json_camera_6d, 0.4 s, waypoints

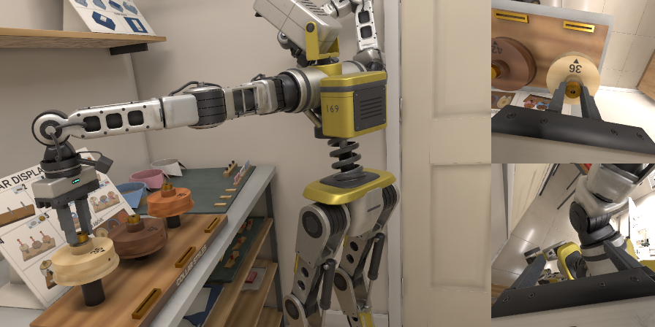R 293 -321 1358, 68 67 -29, 16 -52 -84, 110. L -324 135 748, 12 96 26, -37 28 -88, 28. Base. Camera 467, -11 -96 -26
{"right": {"position": [0.293, -0.321, 1.358], "rotation": [0.714, -0.524, 0.464, 0.159, -0.524, -0.837], "gripper": 0.110}, "left": {"position": [-0.324, 0.135, 0.748], "rotation": [0.921, -0.007, -0.389, -0.371, 0.284, -0.884], "gripper": 0.028}, "base": [0.000, 0.000, 0.000]}

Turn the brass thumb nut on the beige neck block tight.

{"right": {"position": [0.292, -0.321, 1.358], "rotation": [0.720, -0.523, 0.457, 0.153, -0.523, -0.839], "gripper": 0.110}, "left": {"position": [-0.326, 0.135, 0.746], "rotation": [0.275, 0.223, -0.935, -0.956, 0.171, -0.240], "gripper": 0.000}, "base": [0.000, 0.000, 0.000]}
